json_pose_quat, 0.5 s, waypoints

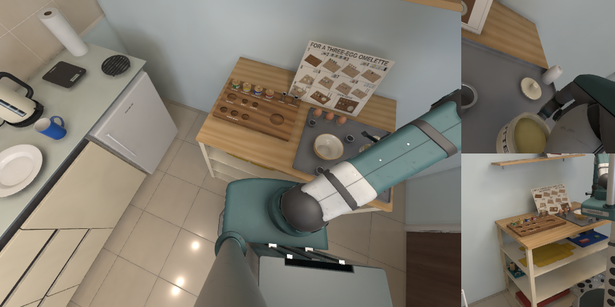R 411 -473 949, 0 -1 -100, 58 -82 1, 35, tips 15 11 124, 15 78 125, 7 44 63. Base. Camera -3 178 1727, 39 4 -92, 10 -100 0
{"arm": {"position": [0.411, -0.473, 0.949], "rotation": [0.004, 0.953, 0.302, 0.001], "gripper": 0.035, "thumb": [0.015, 0.011, 0.124], "index": [0.015, 0.078, 0.125], "middle": [0.007, 0.044, 0.063]}, "base": [0.000, 0.000, 0.000]}

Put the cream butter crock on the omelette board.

{"arm": {"position": [0.486, -0.303, 0.996], "rotation": [0.002, 0.895, 0.446, -0.001], "gripper": 0.019, "thumb": [0.016, 0.025, 0.123], "index": [0.016, 0.065, 0.123]}}
